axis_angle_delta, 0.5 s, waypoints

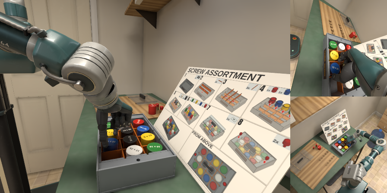R 351 -520 951, -2 1 -100, 62 79 -1, 30, tips 15 16 125, 15 78 125, 7 44 69, -10 41 59, -22 40 54. Base. Camera 284 -882 1162, 42 88 -25, 91 -42 3

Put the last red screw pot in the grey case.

position: 7.0 6.9 3.1; rotation: -0.03 -0.01 -1.00 13.4; thumb: 0.0 0.1 0.0; index: 0.0 0.0 0.0; middle: 0.0 0.0 0.4; ring: 0.0 0.1 0.5; little: 0.1 -0.2 0.5
base: 0.0 0.0 0.0
